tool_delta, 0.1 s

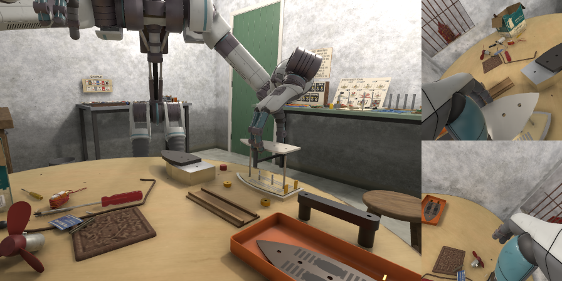R -310 -132 563, 0 100 0, 25 0 -97, 119, tips 21 -14 152, 30 130 154, 6 130 155. L 169 153 697, 0 100 0, 77 0 64, 90, tips 22 -2 153, 30 -112 155, 6 -113 154. Base. Camera 291, 0 21 98, 100 0 0

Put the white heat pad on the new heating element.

R500500500i500500500m500500500 L500500506500500500485t501487501i500507500m500505500 B500500500
